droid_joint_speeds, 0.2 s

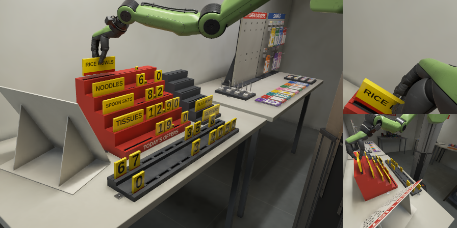R joints 39 27 55 -58 38, 666 -482 312, 14 -3 -99, 67 -73 12, 3, tips 14 36 124, 23 54 126, 6 54 126, -10 43 56. Torso joints 933. Base. Camera 574 618 526, -17 -92 -36, -99 15 7

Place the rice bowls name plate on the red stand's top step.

[-0.01, -0.02, -0.10, 0.13, 0.02, 1.00, 0.000, 0.000, 0.000, 0.000, 0.000, 0.000, 0.000, 0.000, 0.000, 0.000, 0.000, 0.000, 0.000, 0.000, 0.000, 0.00]
